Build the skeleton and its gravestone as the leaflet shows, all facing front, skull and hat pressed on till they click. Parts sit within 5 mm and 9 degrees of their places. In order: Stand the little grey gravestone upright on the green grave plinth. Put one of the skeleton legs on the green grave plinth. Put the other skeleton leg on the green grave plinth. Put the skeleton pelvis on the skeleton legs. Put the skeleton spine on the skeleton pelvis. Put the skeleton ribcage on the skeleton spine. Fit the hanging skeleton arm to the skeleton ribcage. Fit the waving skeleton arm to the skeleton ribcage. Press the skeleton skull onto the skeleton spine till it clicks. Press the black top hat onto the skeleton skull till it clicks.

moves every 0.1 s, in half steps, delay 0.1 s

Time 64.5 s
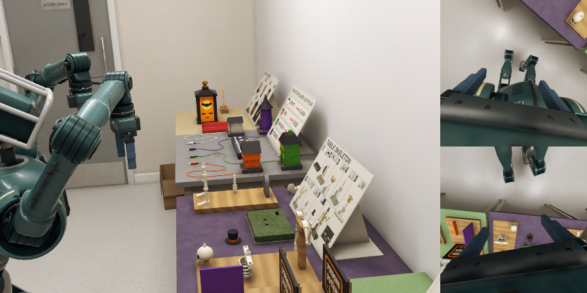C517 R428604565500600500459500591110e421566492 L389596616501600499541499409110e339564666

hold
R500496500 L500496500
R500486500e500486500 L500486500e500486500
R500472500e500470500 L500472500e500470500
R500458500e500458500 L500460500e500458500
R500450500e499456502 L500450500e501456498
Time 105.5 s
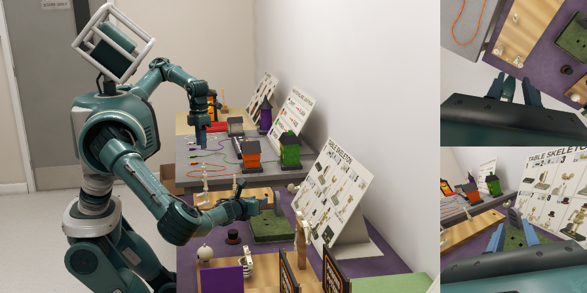C517 R524661622553518583585491448036e467627511 L475632683500600500541500409038e435567746

R483504460476468504500 L501514494500462500500
R481502460474470504500 L501514492500462500500
R483502460472472504500 L503514494500464500500e510512501
R485500461469474505500 L503516494500464498500e510512501
R483502460469476507500 L502516496500462498500e508506499
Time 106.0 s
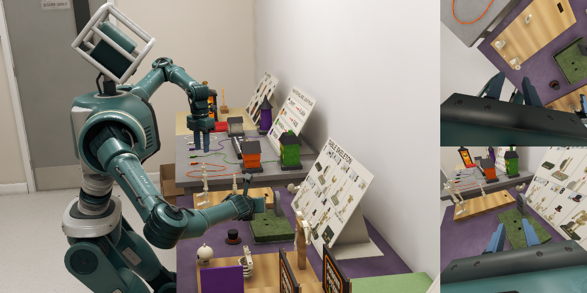C517 R520661612528539588596485477036e461624504 L476636681500600500570500428038e438568745

R483502458467478505500 L501514494500462500500e508500499
R484504456465480505500 L503516494498464500500e508500495
R486502455463484505500 L503516494498464500500
R486504455463486507500 L500516496500462500500
R488504453463488507500 L500518496500462500500
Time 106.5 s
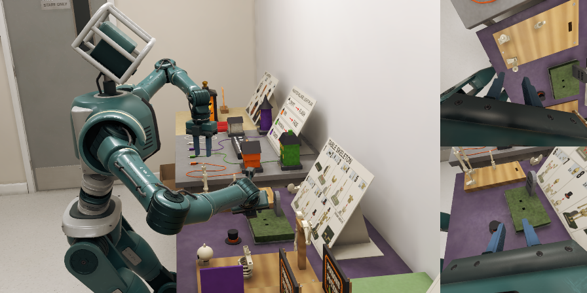C517 R516662600509565575599486500036e464613501 L476640680500600499590500456038e441569744

R488504451461490505500 L503518494500462498500e510514501
R488502451459492505500 L503520494500462498500e512520501
R488502449459496505500 L502522496500464500500
R488502447462498503500 L502524496500464500500
R489502443462498503500 L502526496500468500500
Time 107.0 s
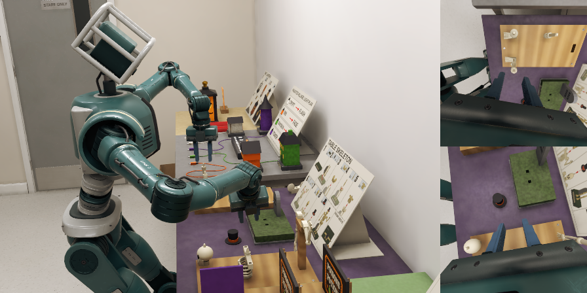C517 R512663587501588548599493511036e466607501 L477646679500600500599499489038e444572744

R489502439460500503500 L500528498500474500500
R489506437460502501500 L500522500500484500500
R490512433460504501500 L500514500
R491520439466506501500
R494530455474504500500
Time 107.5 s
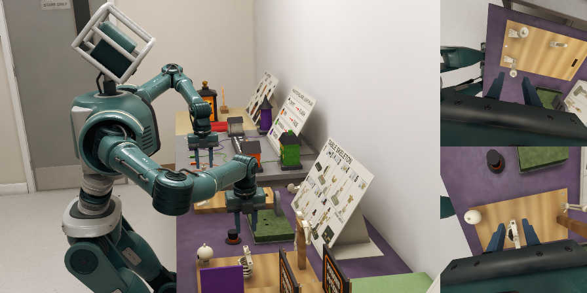C517 R510664571500599514599498511036e467603501 L477652678500600500600500509038e446574743

R496530474482502498500
R499518488
R500506498
hold
hold
